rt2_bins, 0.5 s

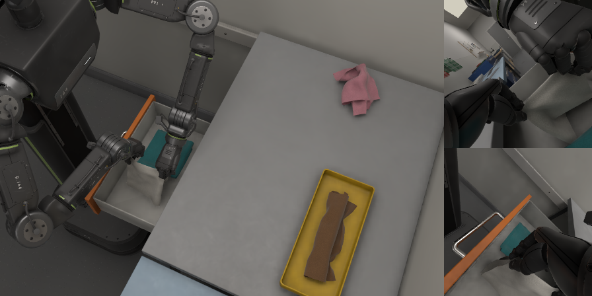R 255 -49 836, 0 -21 -98, 0 98 -21, 0, tips 11 30 105, 20 41 105, 6 42 105, -9 36 47, -18 35 43. L 377 -49 836, 0 -21 -98, 0 98 -21, 0, tips 12 -30 106, 19 -42 105, 6 -42 106, -8 -36 47, -18 -35 43. Base. Camera 806 -534 2172, -20 42 -88, 91 41 -1

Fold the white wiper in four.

0 128 170 129 139 128 128 255 128 128 128 128 128 128 128 128 128 128 128 128 128 128 128 128 170 130 139 128 129 255 128 128 128 128 128 128 128 128 128 128 128 128 128 128 128 128 128 128
